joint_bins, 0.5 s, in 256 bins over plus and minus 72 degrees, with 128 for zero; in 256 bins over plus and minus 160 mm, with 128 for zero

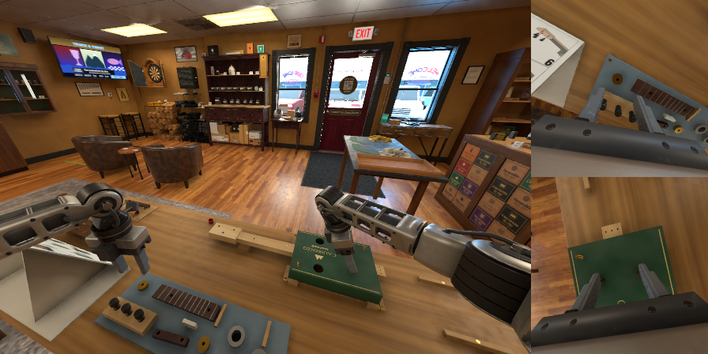R joints 75 13 -85 57 -119 104 141, 540 -170 62, -5 -43 -90, -99 13 0, 64. L joints 33 78 -36 108 -100 90 32, 371 407 102, 0 -1 -100, 13 -99 1, 50. Torso joints 470. Base. Camera 130 17 515, 88 16 -44, 18 -98 0

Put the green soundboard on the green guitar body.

128 128 128 128 128 129 128 195 128 128 128 128 128 128 128 117 128 128 128 128
